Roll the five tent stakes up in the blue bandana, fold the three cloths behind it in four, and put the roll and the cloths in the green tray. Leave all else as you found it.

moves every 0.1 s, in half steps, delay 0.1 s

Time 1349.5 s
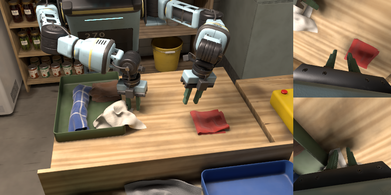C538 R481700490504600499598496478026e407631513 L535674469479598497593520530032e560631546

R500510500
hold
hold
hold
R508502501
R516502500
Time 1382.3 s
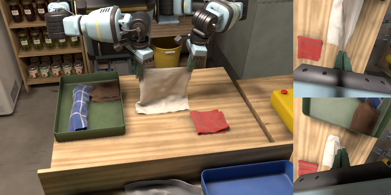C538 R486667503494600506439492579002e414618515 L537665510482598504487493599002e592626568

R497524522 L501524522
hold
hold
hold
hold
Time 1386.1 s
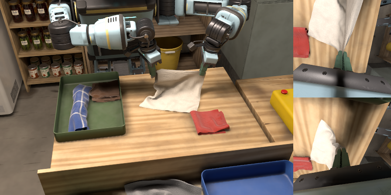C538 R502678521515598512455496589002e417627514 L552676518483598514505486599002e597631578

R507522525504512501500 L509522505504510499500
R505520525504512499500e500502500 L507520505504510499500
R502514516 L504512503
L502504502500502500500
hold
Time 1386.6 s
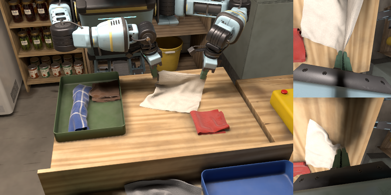C538 R503683526516598513462494592002e418628514 L554681519485597517512484598002e597632578

L502500500
hold
R496496497 L500496498
R490478487500496502500 L495478489500498500500
R483456474499492504500 L489458480498494500500
R481446465499490506500 L483446478498492500500
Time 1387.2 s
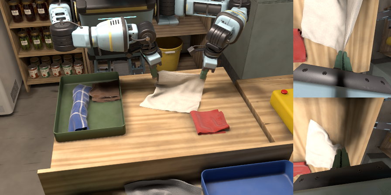C538 R502681525516598513460494592002e417628514 L553679519485597517512484598002e597632577

R481446465499490506500 L483444478498492500500
R480444467499488506500 L483446478498492500500
R478442469499488504500 L482444481498492500500
R475440474499484504500 L479440491500490500500
R472438480499478504500e493466505 L474434498500488500500e487468488
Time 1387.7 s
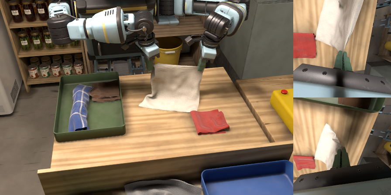C538 R497665514510599513450493586002e416619515 L548663513483598514504486599002e593626571

R472436484499474504500e495464507 L471434502500488500500
R472434486499474504500e497466508 L473432506500488498500
R471436492499476504500e495470507 L472436510500488500500
R472442500499476504500e493466509 L471440518500488500500
R472456516504474503500e489464509 L469452532504490501500
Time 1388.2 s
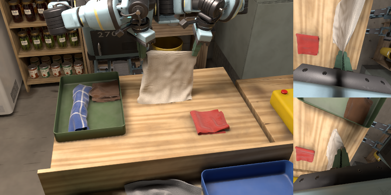C538 R489647511504599514432492573002e414610517 L540646514482598512493487599002e590618569

R471462532506472503500e481464509 L470460546506494501500e498466514
R470474544506472503500e479470507 L472472555508496501500e503470521
R473482549506472503500e477474507 L474480559508496501500
R479494548508476501500e481484504 L481492554508496501500
R486502543508482499500 L488498547508498501500
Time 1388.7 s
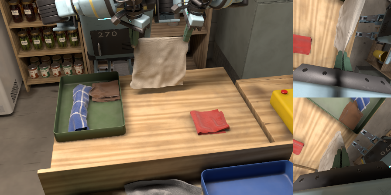C538 R482639521498598518416488553002e409603519 L532638528480597516488481597002e591612573

R491508539508484499500 L490504541508500501500
R493510537506484497500 L493506539506500499500
R493510537506484497500 L495508540506500499500
R493510535506486499500 L497508538506500501500
R497506522506492501500 L499506524
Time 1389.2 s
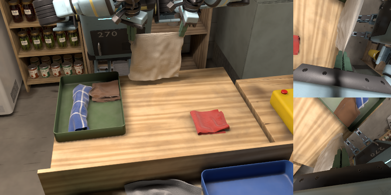C538 R480641531497597524409488539002e407605517 L530639538480596521487476596002e593614577

R499504508
hold
hold
hold
hold
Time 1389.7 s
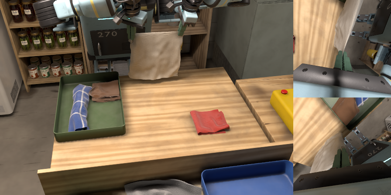C538 R480642533497597526408487537002e407606517 L529640540479595522487475596002e594614577

hold
hold
hold
hold
hold
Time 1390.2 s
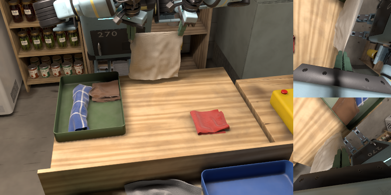C538 R480642533497597526408487537002e407606517 L529640540479595522487475596002e594614577

hold
hold
hold
hold
hold
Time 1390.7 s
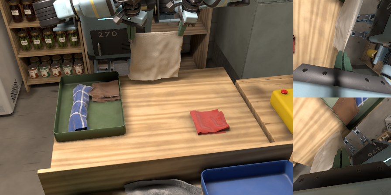C538 R480642533497597526408487537002e407606517 L529640540479595522487475596002e594614577

hold
hold
hold
hold
R498512498 L502512500
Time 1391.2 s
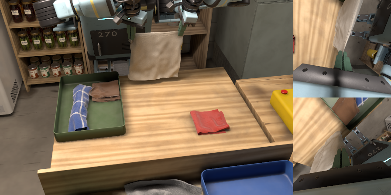C538 R480642533497597526408487537002e407606517 L529640540479595522487475596002e594614577

R499524496e494506497 L503524496
R501532492 L503530492
R502532488 L504530488
R503536480 L504534482
R504540472 L505538475
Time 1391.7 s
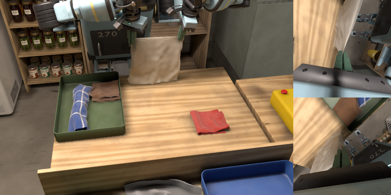C538 R480647532496597526408487537002e407608516 L529646539479595522487475596002e594616577

R505542466 L507540467
R505544464 L509542463
R505544460498502500500 L509544463e494508485
R505544460496506501500 L507542463498500500500
R505546460496508501500e504516497 L507542461496500499500
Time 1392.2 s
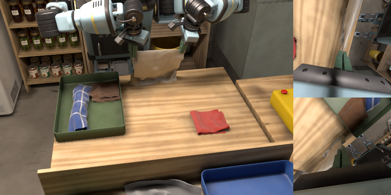C538 R482659522497597525408487538002e408616514 L531658529479595523487474596002e593620572

R505546460496508501500 L507544461
R505544460496508501500 L507544461496500499500
R505544460496508501500 L507542461
R505544462496510501500 L507542463496500497500
R505540464496514503500 L507540463494500497500
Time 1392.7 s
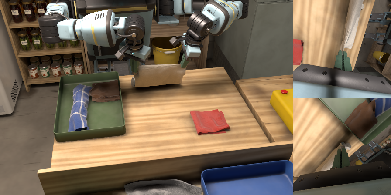C538 R483671512497597522412487545002e409621513 L533669519480596520488477597002e591625567

R505540464494516503500 L507538465494500499500
R505540464494516503500 L507538465
R503540464494516501500e506514499 L507538465496500499500
R503538466494514501500e504508501 L507536467494500499500
R501524478496510501500 L505522480
